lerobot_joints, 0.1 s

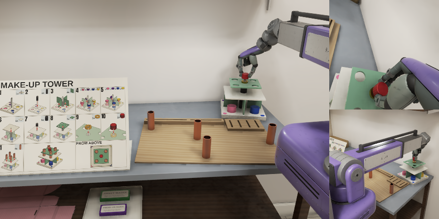R joints 8 89 188 30 -66 -56, 786 -5 183, 0 0 -100, 75 66 0, 22, tips 15 27 122, 23 64 123, 6 64 123, -8 29 64, -17 31 56. Torso joints 695. Base. Camera -376 524 538, 91 -13 -39, -14 -99 -1
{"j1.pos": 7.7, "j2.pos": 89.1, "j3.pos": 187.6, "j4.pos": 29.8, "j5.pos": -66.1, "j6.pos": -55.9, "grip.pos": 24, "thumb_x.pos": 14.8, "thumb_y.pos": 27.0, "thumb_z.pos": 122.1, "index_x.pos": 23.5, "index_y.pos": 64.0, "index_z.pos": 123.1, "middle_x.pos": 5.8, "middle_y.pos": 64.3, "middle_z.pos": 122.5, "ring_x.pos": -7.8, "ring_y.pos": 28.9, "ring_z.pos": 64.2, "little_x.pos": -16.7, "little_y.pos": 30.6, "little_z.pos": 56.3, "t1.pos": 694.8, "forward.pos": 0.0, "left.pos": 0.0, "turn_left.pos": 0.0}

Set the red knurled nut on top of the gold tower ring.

{"j1.pos": 7.8, "j2.pos": 88.6, "j3.pos": 187.5, "j4.pos": 30.0, "j5.pos": -65.7, "j6.pos": -56.2, "grip.pos": 8, "thumb_x.pos": 16.8, "thumb_y.pos": 41.5, "thumb_z.pos": 117.8, "index_x.pos": 21.9, "index_y.pos": 54.5, "index_z.pos": 121.2, "middle_x.pos": 6.3, "middle_y.pos": 58.3, "middle_z.pos": 120.6, "ring_x.pos": -8.1, "ring_y.pos": 29.2, "ring_z.pos": 62.7, "little_x.pos": -16.6, "little_y.pos": 30.8, "little_z.pos": 57.6, "t1.pos": 694.8, "forward.pos": 0.0, "left.pos": 0.0, "turn_left.pos": 0.0}
